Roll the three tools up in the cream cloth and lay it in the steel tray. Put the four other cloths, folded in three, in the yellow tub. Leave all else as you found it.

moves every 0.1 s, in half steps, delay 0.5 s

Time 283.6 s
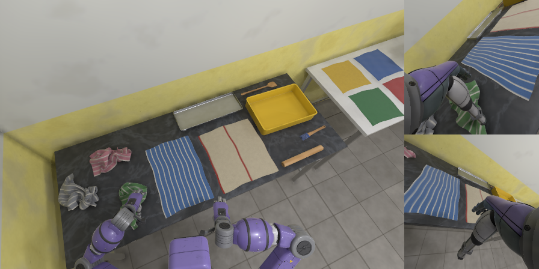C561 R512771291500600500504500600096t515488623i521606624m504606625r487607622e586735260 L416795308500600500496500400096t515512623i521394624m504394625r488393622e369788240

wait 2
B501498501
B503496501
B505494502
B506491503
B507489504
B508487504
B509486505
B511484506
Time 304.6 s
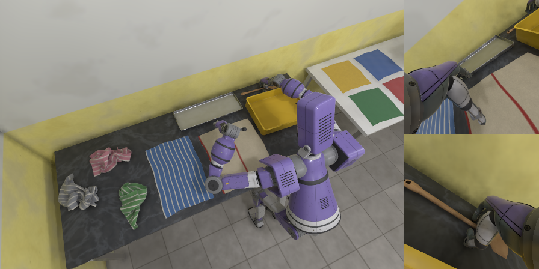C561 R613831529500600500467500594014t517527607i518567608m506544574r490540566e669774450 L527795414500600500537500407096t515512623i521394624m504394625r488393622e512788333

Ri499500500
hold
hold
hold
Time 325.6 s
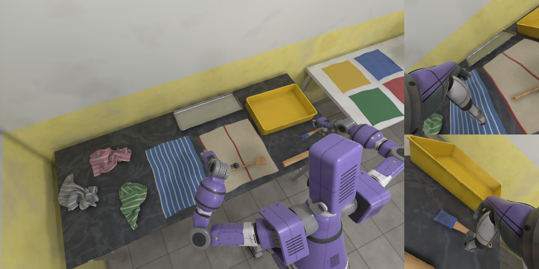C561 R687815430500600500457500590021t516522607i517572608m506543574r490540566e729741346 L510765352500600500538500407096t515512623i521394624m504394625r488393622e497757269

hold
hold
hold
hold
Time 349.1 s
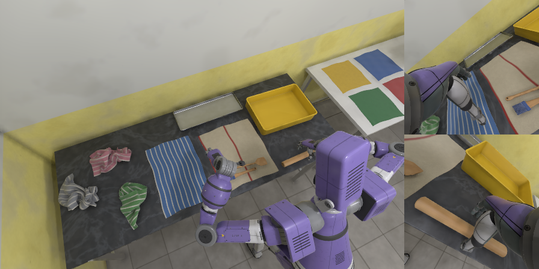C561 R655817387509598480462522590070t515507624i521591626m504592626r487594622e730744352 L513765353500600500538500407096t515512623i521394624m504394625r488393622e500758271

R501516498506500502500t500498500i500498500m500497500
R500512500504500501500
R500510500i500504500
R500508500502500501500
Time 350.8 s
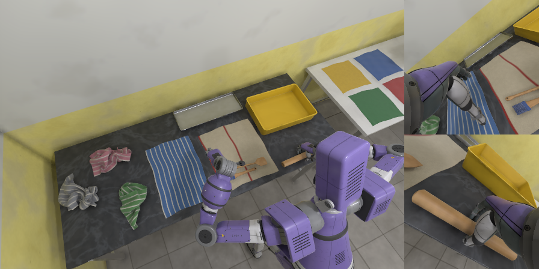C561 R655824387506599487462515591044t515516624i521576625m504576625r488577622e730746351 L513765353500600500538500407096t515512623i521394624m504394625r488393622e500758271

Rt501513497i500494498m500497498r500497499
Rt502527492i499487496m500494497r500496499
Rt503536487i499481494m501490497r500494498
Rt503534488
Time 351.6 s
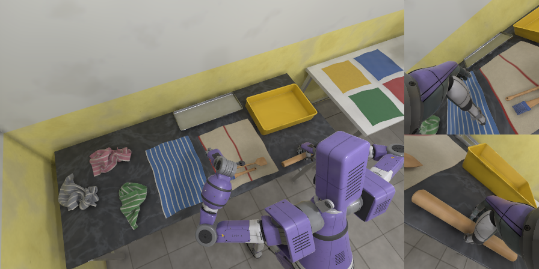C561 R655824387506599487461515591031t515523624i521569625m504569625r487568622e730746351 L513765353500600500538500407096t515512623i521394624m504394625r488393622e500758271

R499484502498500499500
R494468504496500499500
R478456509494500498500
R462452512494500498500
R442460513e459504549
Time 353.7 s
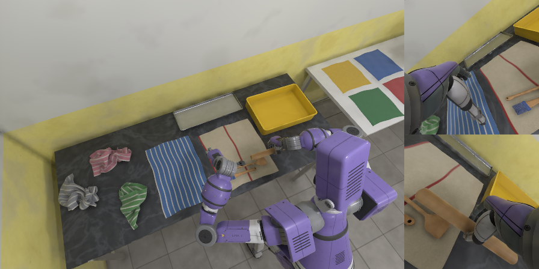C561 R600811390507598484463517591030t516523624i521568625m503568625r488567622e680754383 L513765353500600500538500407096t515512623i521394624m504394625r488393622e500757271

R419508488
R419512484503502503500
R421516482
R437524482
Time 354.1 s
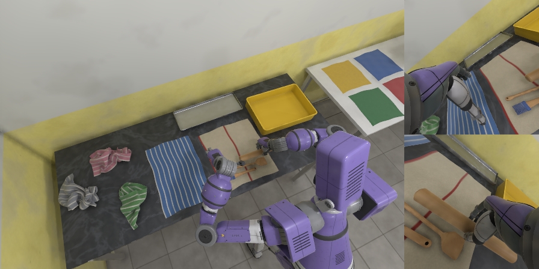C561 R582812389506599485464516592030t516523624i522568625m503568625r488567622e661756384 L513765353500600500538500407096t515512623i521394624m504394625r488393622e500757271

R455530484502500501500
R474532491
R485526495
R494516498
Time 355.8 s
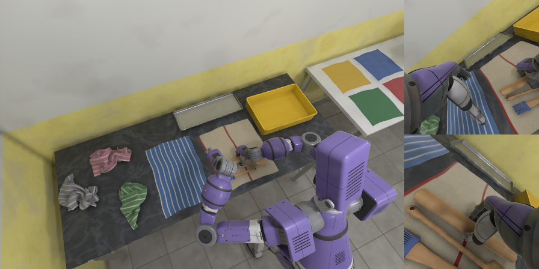C561 R556823382505599487463514592030t516523624i522568625m503568625r488567622e637762377 L513765353500600500538500407096t515512623i521394624m504394625r488393622e500757271

hold
hold
R500500500t500518496i499491498m500495499r500497499
Rt499500500i500499500m500499500r500499500
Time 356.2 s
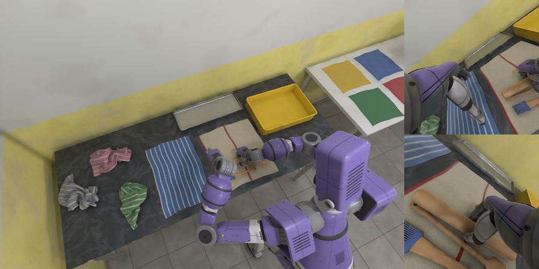C561 R557823380505599488462514592030t514523624i521568625m504568625r488568622e638762377 L513765353500600500538500407096t515512623i521394624m504394625r488393622e500757271

Rt500499500i500501500m500501500r500501500
Rt500499500i500502500m500502500r500502500
Rt500499500i500502500m500503500r500503500
Rt500498500i500503500m500503500r500503500
Rt500493500i500508500m500508500r500510500
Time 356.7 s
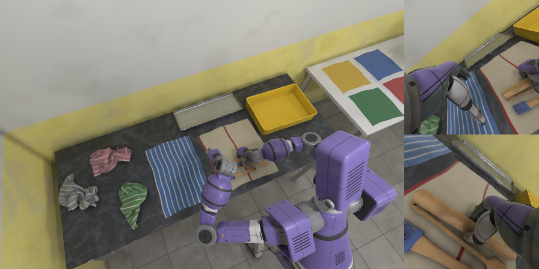C561 R557823380505599487462514592031t514522624i521568625m504568625r488568622e638762377 L513765353500600500538500407096t515512623i521394624m504394625r488393622e500757271

Ri500509500m500509500r500510500
hold
Rt501499500
hold
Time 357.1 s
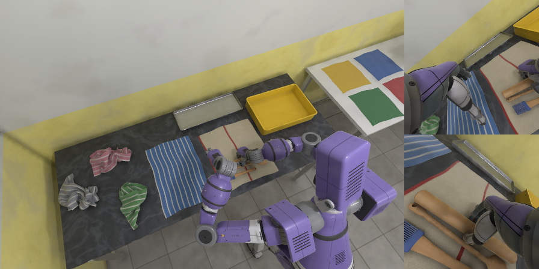C561 R557823380505599487462514592036t514519624i521570625m504571625r488570622e638762377 L513765353500600500538500407096t515512623i521394624m504394625r488393622e500757271

hold
hold
hold
R500490500t500503500i500499500m500499500r500497500 L502510501498500499500t500495501i500505501m500506500r500506500
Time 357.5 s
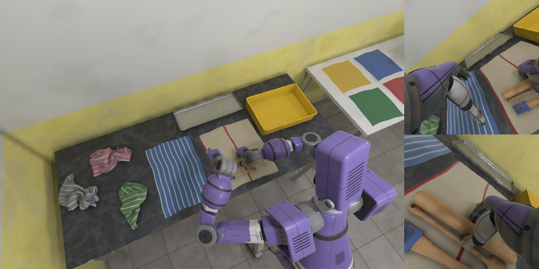C561 R557823380505599487462514592052t514513624i521580625m504580625r488580622e638762377 L513765353500600500538500407096t515512623i521394624m504394625r488393622e500757271

R500478500t500510499i500495500m500497499 L503524503496500499500t500489501i500511501m500511500r500511500
R502464501t500503500i500499500m500499500 L506538506494500498500t500489501i500512501m500512500r500512500
R504460501498500499500t500510499i500494500m500496500 L508548507492500497500t500488500i500512500m500512500r500512500
R506462502t500497500i500501500m500499500 L512554508491500497500t500488500i500511500m500512500r500512500
R509472499i500501500 L516556508491500495500t500488500i500511500m500512500r500512500
R522482493502502501500 L522556504t500488500i500511500m500512500r500512500
R536492488 L527552497496500499500t500489500i500511500m500512500r500512500
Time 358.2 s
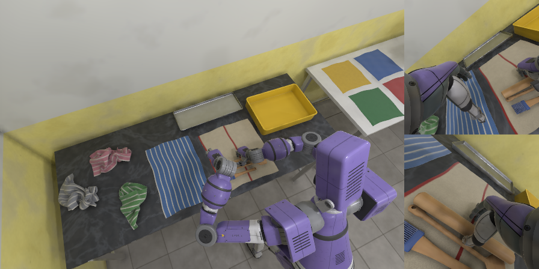C561 R557820380505599488462514592044t515519624i521577625m504578625r488578622e638760378 L514769353501600498538498407086t515504624i521403626m504402625r488402622e501759271

R550496484502502501500 L531548490t500490500i500511500m500511500r500511500
R556498480 L532540488498500499500t500492500i500506500m500505500r500505500
R557500476502500501500 L533538486496500499500t500498500i500504500m500504500r500504500
R555500477 L531536484t500497500
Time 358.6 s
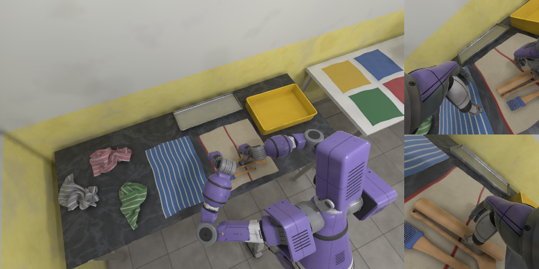C561 R558813380505599487462514591044t515518624i521577625m504577625r488578622e641757380 L517780355504600492537491408057t515489624i521418626m504417625r488417622e502764272

R555500477500502500500e543510505 L531538484496500499500t500496499i500505499m500503499
R556500475500502500500 L534542482t500498500i500501500m500501500
R549502475504502501500 L533546484500500500500
R542504477 L533548484504500501500i500498500m500499500
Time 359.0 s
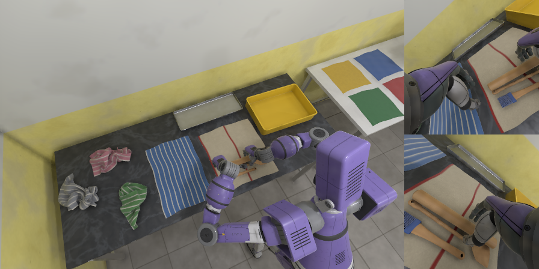C561 R569812376504599489463512592045t515517624i521577625m504577625r488578622e650757382 L523790353504599490537489408034t515478625i521429626m504429625r488429622e504767270

R538510477506500502500 L531550484506500502500
R537516479506500500500 L531550484506500502500
R533522480506502502500 L531550484506500502500
R530524481506502502500e511506498 L529550483508500503500
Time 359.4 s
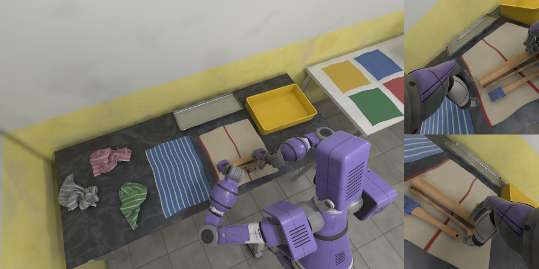C561 R581812371503599490464510593046t515517624i521577625m504577625r488578622e659759383 L531799349505599488537487408029t515475624i521432625m504431625r488431622e505770267

R526526482506500502500e504496501 L527548484508500503500
R520522486506500502500e500496500 L522538487506500502500
R515518488504502501500e498500499 L519532490
R509512493e496498501 L511522493502500501500
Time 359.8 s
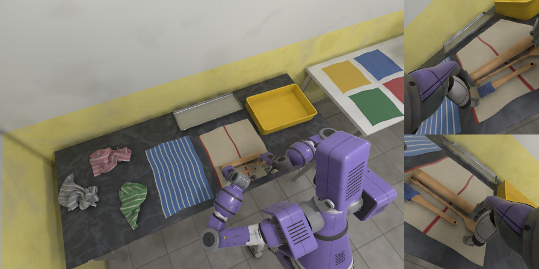C561 R589814366502600494464506593046t515517624i521577625m504577625r488578622e664761382 L537809346503600491538491408030t515476625i521431625m504431625r488431622e508774262

R504508495e496496501 L506512496
hold
hold
hold
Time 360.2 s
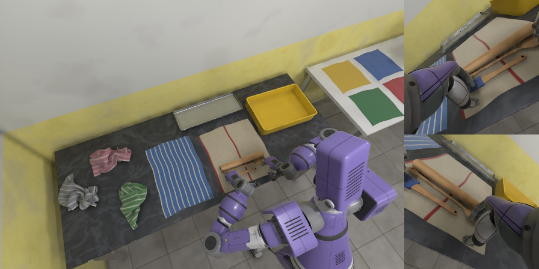C561 R594819363500600499465501594046t515517624i521577625m504577625r488578622e665761382 L542819342502600496538496407030t515476625i521431625m504430625r488431622e511778257

R500506500502500501500t500502500i500497500m500498500r500497500 L498506499502500501500
R500510500504500501500t500505500i500495500m500495500r500494500e490494503 L497510501503500503500
R500514500504500499500e486490503 L500516500505500504500
R497516501504500499500t500504500i500496500m500496500e487492502 L500518500508500503500
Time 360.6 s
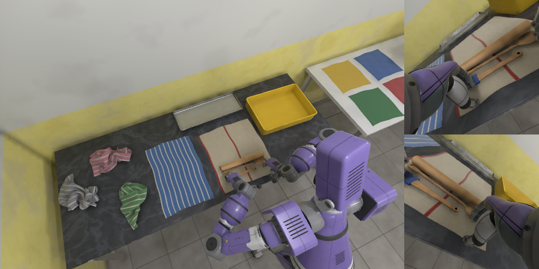C561 R595821362500600499466501594046t515517624i521577625m504577625r488578622e664761383 L544821342502600497538497407030t515476625i521431625m504430625r488431622e511778257

R497514501504500501500i500498500m500499500e492500499 L500516500506500502500
R500512500t501512498i500493499m500497499 L500512500504500501500
Rt500500501i500499500m500500501
R500502500t500508499i500495499m500497500
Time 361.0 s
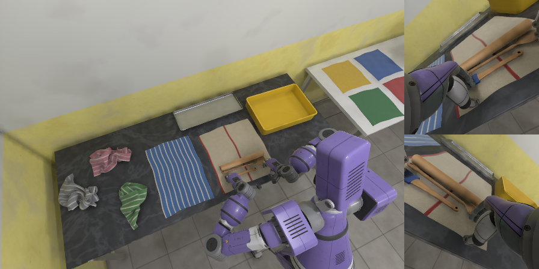C561 R595822362499600501466499594039t515520624i521574625m504574625r488574622e663760383 L543822342500600498538498407030t515476625i521431625m504430625r488431622e512779256

Rt499495501i500503501m500500501
hold
Rm500501500
R500502500i500501500 L500504500
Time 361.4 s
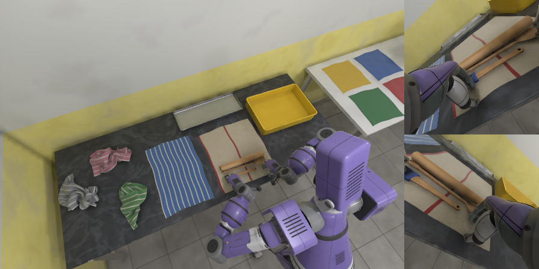C561 R595825362499600503465497594027t516527623i521568625m504571625r488572622e662760383 L543825342499600502538502407030t515476625i521431625m504431625r488431622e512779254

R500504500 L500506500
R500506500 L500506500
R500506500 L500508500m500500501
R500506500 Lm500499501
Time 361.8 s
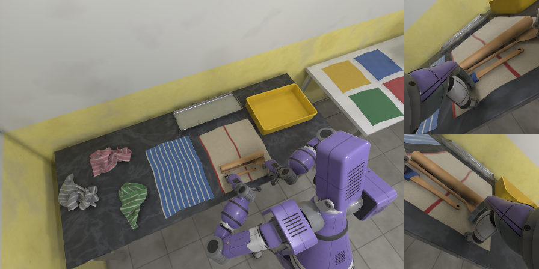C561 R595825362499600503465497594031t515524624i521570626m504570626r488572622e662760383 L543825342499600502538502407030t515476625i521431625m504431625r488431622e512779254

R500508500
Rt501500500
R502506501 L500504500
L500506500
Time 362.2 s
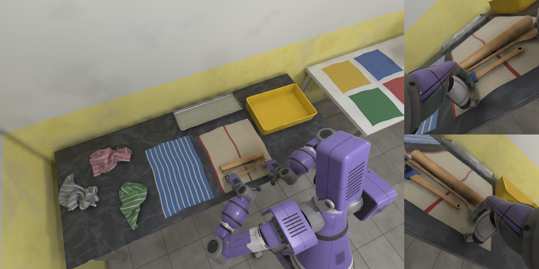C561 R595826362499600503465497594033t515523624i521571626m504571625r488572622e662761383 L543826342499600503538503407030t515476625i521431625m504431624r488431622e513780253

R499504502
hold
Rt501499501
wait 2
Rt502500500r500499500
R499506502497500497500 L497506501496500499500
R499506504495500496500 L497506503492500497500
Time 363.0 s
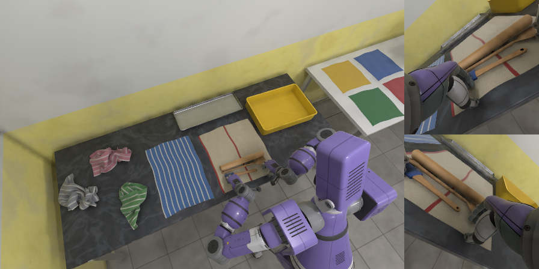C561 R595826362499600502465498594033t514523625i521571626m504571625r488572622e662761383 L543826342499600502538502407030t515475624i521431625m504430625r488431622e513780254

R499504504496500499500t502500500 Lt500501500
L499506502
hold
Rt499501500 Li500498501
hold
Rt499500500 Lt500499500
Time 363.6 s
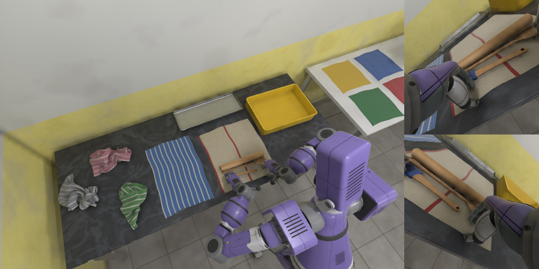C561 R594826362500600500465500594032t515523624i521570625m504570625r488571622e662760383 L543826342500600499537499407029t515476624i521432625m504431625r488431622e513780255

hold
Ri500502500 Li500497501
Rt499503500i500498500m500498500r500496500 Lt500497500i500501501m500502501r500503500
R499506502t499505500i500496500m500495500r500494500 Lt500495500i500504500m500504500r500505500
Rr500494500 Li500505500m500505500r500505500
R502506501t500506500i500496500m500495500r500494500 Lt500496500i500506500m500505500r500505500
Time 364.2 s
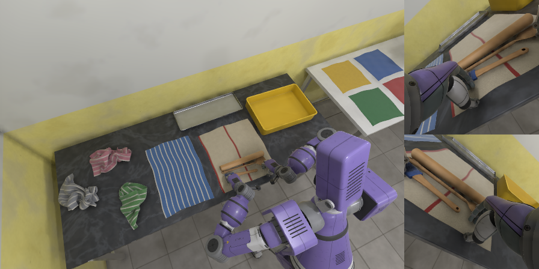C561 R594826363500600500465500594032t516523624i521570625m504570625r488571622e662760383 L543826342500600500538500407029t515476624i521432625m504431625r488431622e513780255

Rt500507499i500495500m500495500r500494500 Lt500496500i500505500m500505500r500505500
Rt500508499m500495500r500494500 Lt500496500i500506500m500505500r500505500
R501506503i500495500m500495500r500494500 Lt500496500i500506500m500505500r500505500
Rt500505500i500495500m500495500r500494499 Lt500495500i500504500m500505500r500505500
Rt500504500i500495500m500495500r500494499 Lt500495500i500501499m500505500r500505500
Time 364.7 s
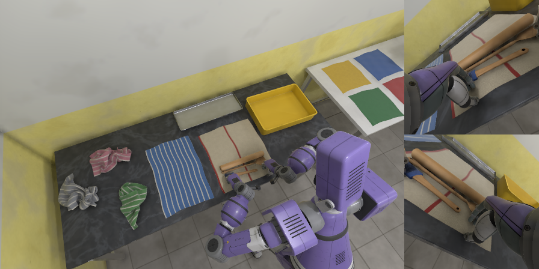C561 R594826362500600499465501594027t515524625i521567625m504566625r488565622e662760383 L543826343500600500538500407020t515471624i521436625m504436625r488436622e513780255

Rt500504500i500495500m500495500r500494500 L499506497t500495500m500505500r500505500
Rt500505500i500495500m500495500 Lt499494500m500505500r500505500
Ri500495500m500495500r500495500 Lt499494500m500506500r500506500
Rt500505500i500495500m500495500 Lt499496500m500506500r500506500
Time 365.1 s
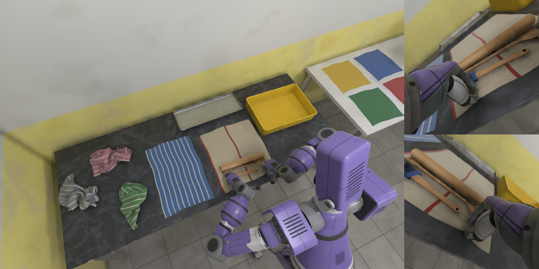C561 R594826363500600500465500594014t515532624i521561625m504561625r488557622e662760383 L543826343500600500538500407011t515467625i521440626m504442625r488442622e513780255

Rt500506500i500494500m500494500 Lt500490497i500504499m500503498r500501500
Rt500507500i500494499m500499500 Lt501476490i500512496m500507495
Rt500511497i499493498m500496498r500499500 L501506498t504465482i499518492m501510493r500499500
Rt502526490i498485494m501491496 L501506498t504465480i499520491m501512494
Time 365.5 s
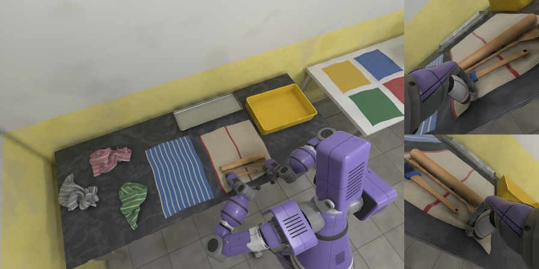C561 R594826363500600500465500594004t515536624i521555626m504555625r488550622e662760383 L543826343500600499538499407005t516464625i521440626m504447626r488448622e513780255

Rt504538481i497478490m501487494
R501506503t506541478i498475488m501487494
Lt501471483i491518492r500501500
L500506500
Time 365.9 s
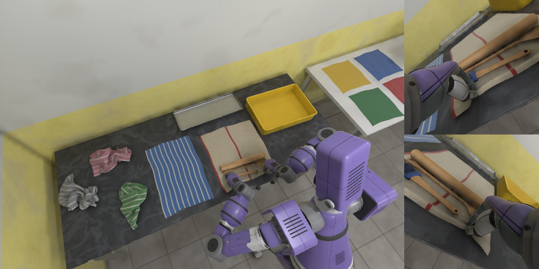C561 R594826363500600500465500594001t515537626i521552626m504554626r488547622e662760383 L543826343500600499537499407000t517456624i521442625m503449625r488451622e513780255

Li491519492
Li493521491
R502506501 Lm503509495
hold
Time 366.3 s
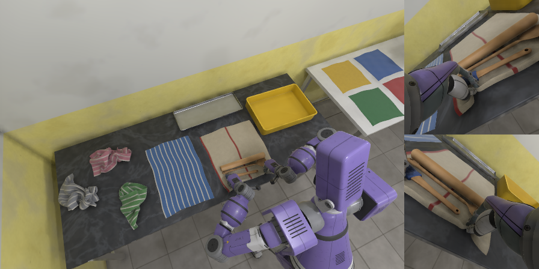C561 R594826363500600500465500594000t513541625i522551626m501550625r488547622e662760383 L543826343500600499538499407000t519450622i530443625m502453624r488451622e513780255

Lt501472483i489519492r500501500
hold
hold
R502508501
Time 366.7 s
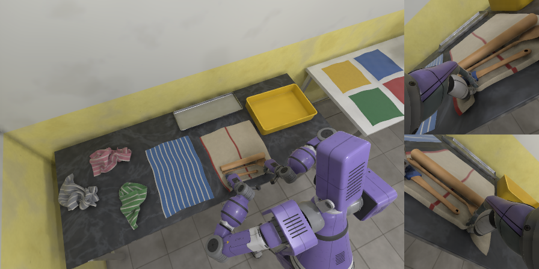C561 R594826363500600500465500594000t513541625i521552626m502550625r488547622e662760383 L543826343500600499538499407000t519449622i530443625m502453624r487452622e513780255

Li490520491
R502506501
hold
Li491521491
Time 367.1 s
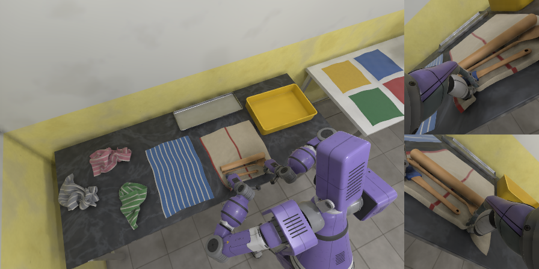C561 R594826362500600500465500594000t513541625i521552626m502550625r488547622e662760383 L543826343501600500537499407000t518448621i529442625m503455623r487453622e513780255

Lt502473483
hold
Li497526489
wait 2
Lt502474484
Li493525489
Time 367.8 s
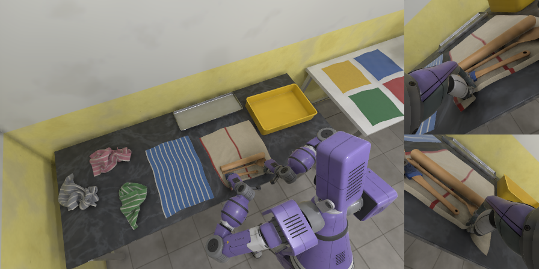C561 R594826362500600500465500594000t513541625i521552626m502550625r488547622e662760383 L544826343501600500537500407000t516447621i521438627m503454623r487453622e513780255

hold
hold
hold
hold
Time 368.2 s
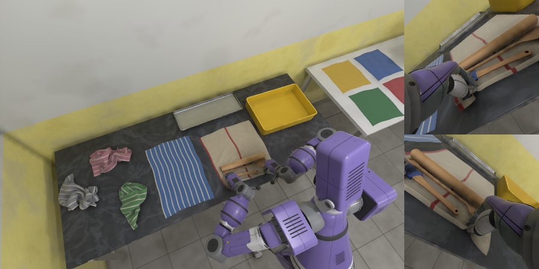C561 R594826362500600500465500594000t513541625i521552626m502550625r488547622e662760383 L543826343500600500537500407000t518446621i527440627m503457622r488453622e513780255

R501500503499502497500 L494502498496498501500
R501490504497502497500 L496492499
R498478506 L495482502496498501500
R497470508496500499500i497475487 L495470509496498501500
R495468513494500498500 L493466514494500500500
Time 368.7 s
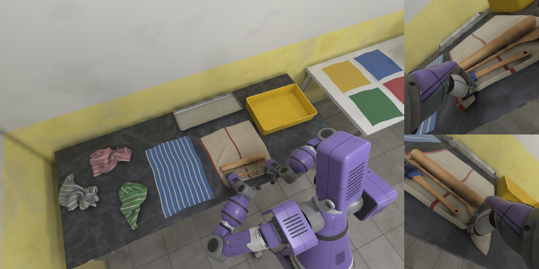C561 R594826362500600500465500594000t513541625i521552626m502550625r488547622e662760383 L544826343501600500537500407000t517446621i523439627m503456622r487453622e513780255

R493466521493500495500 L491466518492500499500
R490470528493500495500 L489470526492500499500
R489474532492500497500 L485474531492500497500
R489480532492500497500 L484478533492500497500
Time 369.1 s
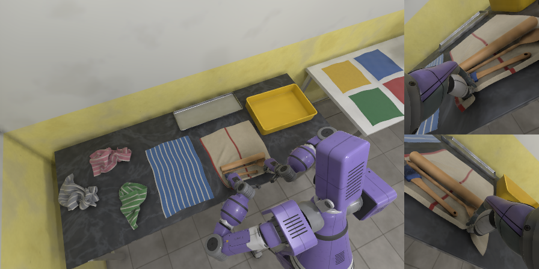C561 R593822363501600497466503594000t513541625i521552626m501550626r488547622e662758383 L543823343501600497538497408000t517446621i523439627m503456622r487453622e512780257

R487482536494500498500 L483480534492500497500
R487484538494500498500 L485484535492500497500
R488486538492500497500 L485486537494500498500
R488488538492500497500 L483488536494500500500
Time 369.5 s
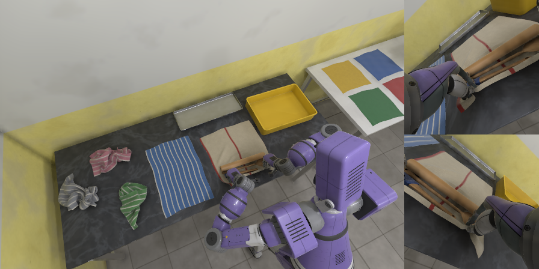C561 R591816368503600492466509594000t513542624i522552626m501550626r488547622e663752385 L541816348503600492538492408000t517446621i523439627m503456622r487453622e512781265

R486488540492500497500 L482490538492500499500
R486490540492500497500 L483492536492502497500
R487492538492500497500 L485492537492502497500i497527488
R488494534494500498500 L484494533492500497500
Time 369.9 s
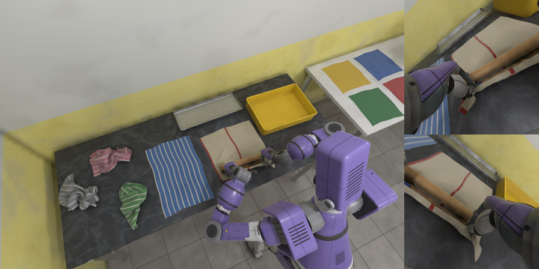C561 R589813375505599487466514593000t513542624i522552626m501550626r488547622e664749385 L539813356505599487538486408000t517446621i523439627m503456622r487453622e512782275

R491496531495500496500 L485496529494500498500
R493498525t507538479 L489498524
R496500518498502499500 L492500516497502501500
R499500510
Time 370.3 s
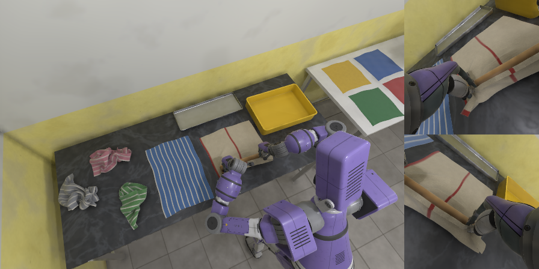C561 R586810383507598481466520592000t513542624i522552626m501550626r488547622e664747386 L536811363507598481537480409000t517446621i523439627m503456622r487453622e513782284

hold
hold
hold
hold
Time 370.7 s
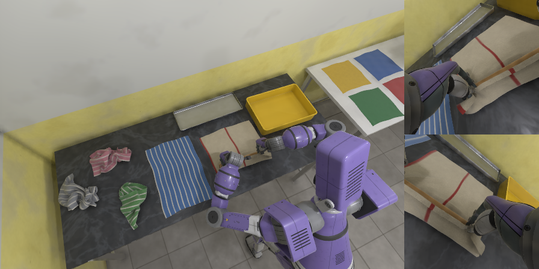C561 R584810388508597479467523592000t513542624i522552626m501550626r488547622e663746386 L534810368508597478536477410000t517446621i523439627m503456622r487453622e514782290

hold
hold
hold
hold
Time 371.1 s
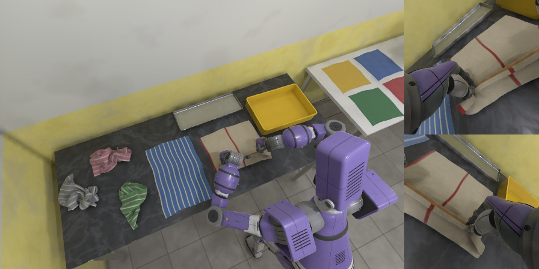C561 R584810388508597478467523592000t513542624i522552626m501550626r488547622e663746386 L534810369508597478536477410000t517446621i522439627m503456622r487453622e514782290

hold
hold
hold
hold
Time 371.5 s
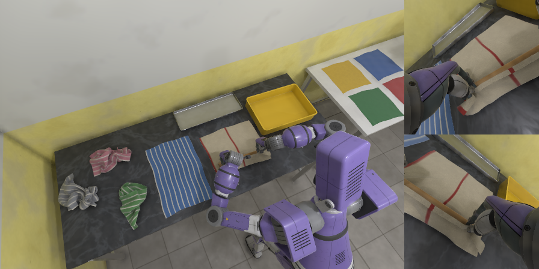C561 R584810388508597478467523592000t513542624i522552626m501550626r488547622e663746386 L534810369508597478536477410000t517446621i522439627m503456622r487453622e514782290

hold
R499502508498500499500 L495500507498500499500
R496502516496498499500 L492500516496500499500
R491502524494498498500 L489502524494500498500
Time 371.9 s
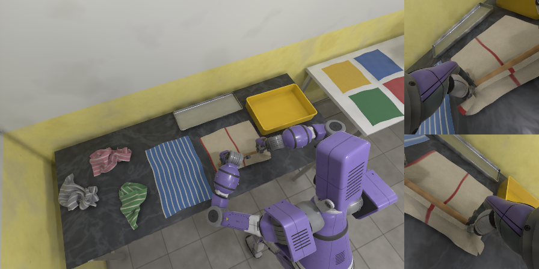C561 R584810388508597478467523592000t513542624i522552626m501550626r488547622e663746386 L534810369508597478536477410000t517446621i522439627m503456622r487453622e514782290

R489502532492500497500 L487502529492500497500
R485504535491500497500 L485502535493500495500
R487506538491500497500m504488493 L485504537493500495500
R487506538491500497500 L485506537491500497500
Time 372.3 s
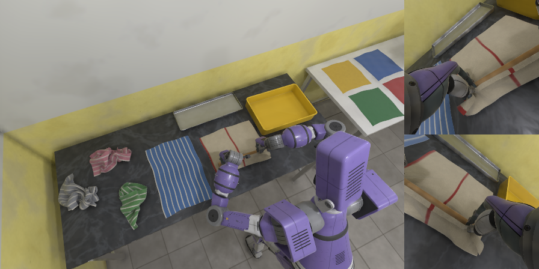C561 R583810390509597477467524591000t513542624i522552626m501550626r488547622e662746386 L533810370508597477535475410000t517446621i522439627m503456622r487453622e515782292

R487508538491500497500 L485508537491500497500
R487512538491500497500 L485510537491500497500
R487514536492500497500 L483514534492500497500
R489514532492500497500 L487516531492500497500
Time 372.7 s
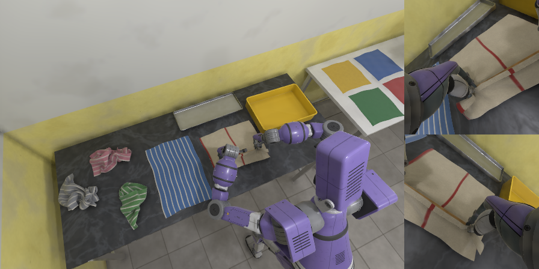C561 R580811396511595471467531589000t513542624i522552626m501550626r488547622e659746385 L530811377511595471535469411000t517446621i522439627m503456622r487453622e517780300

R491516526492500497500 L489516526494500498500
R494514521 L491512520496500501500
R495508513498500499500 L493508513496500501500
R499502508
